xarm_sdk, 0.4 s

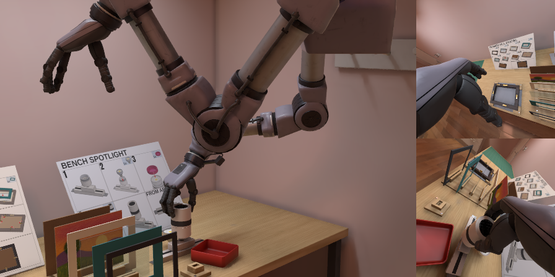R 392 -348 133, 0 -1 -100, 72 69 -1, 51, tips 15 14 124, 23 80 125, 5 79 125, -12 43 56, -28 40 51. L 511 93 534, 0 0 -100, -100 0 0, 96, tips 15 12 123, 26 -105 124, 5 -106 125, -16 -106 122, -40 -102 103. Base. Camera 119 1151 632, 12 -97 -19, -99 -13 -1
right.set_servo_cartesian([391.5, -347.6, 132.8, -179.7, 0.4, 133.7])
right.set_gripper_position(450)
right.move_thumb(14.7, 13.7, 124.3)
right.move_index(23.5, 79.8, 125.2)
right.move_middle(5.0, 79.2, 125.5)
right.move_ring(-11.7, 42.6, 55.9)
right.move_little(-27.8, 40.3, 50.7)
left.set_servo_cartesian([510.9, 92.8, 533.5, -180.0, 0.0, -90.0])
left.set_gripper_position(850)
left.move_thumb(15.0, 12.0, 123.1)
left.move_index(25.9, -105.4, 124.4)
left.move_middle(5.0, -106.2, 125.3)
left.move_ring(-16.1, -106.3, 121.7)
left.move_little(-39.7, -102.0, 103.2)
base.move(0.0, 0.0, 0.0)

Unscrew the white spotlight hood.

right.set_servo_cartesian([390.8, -346.2, 132.8, -180.0, -0.3, 180.7])
right.set_gripper_position(319)
right.move_thumb(18.5, 45.9, 116.3)
right.move_index(22.5, 63.2, 123.2)
right.move_middle(5.0, 62.6, 121.1)
right.move_ring(-11.6, 42.6, 55.8)
right.move_little(-27.4, 39.5, 51.2)
left.set_servo_cartesian([510.7, 93.3, 533.5, -180.0, 0.0, -90.0])
